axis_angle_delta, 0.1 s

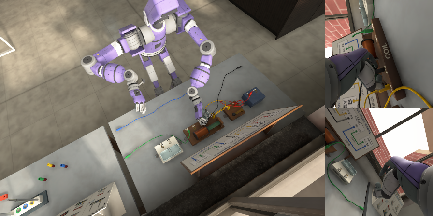R 548 -364 243, 50 -41 -77, 87 17 47, 13, tips 17 27 107, 17 67 108, 6 43 74, -10 40 66. L 733 11 46, 71 51 -48, -58 82 1, 14, tips 17 -27 106, 17 -67 108, 7 -44 73, -10 -41 65. Base. Camera 1053 -364 1158, -45 12 -88, 46 88 -12

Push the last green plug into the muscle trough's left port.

right position: 0.0 0.0 0.0; gripper: 1.3; thumb: 0.0 0.0 0.0; index: 0.0 -0.1 0.0; middle: 0.0 0.0 0.0; ring: 0.0 0.0 0.0
left position: -0.6 -0.4 0.4; gripper: 1.4; thumb: 0.1 0.0 0.0; index: 0.0 0.0 0.0; middle: -0.1 0.0 0.2; ring: 0.0 0.0 0.0
base: 0.0 0.0 0.0
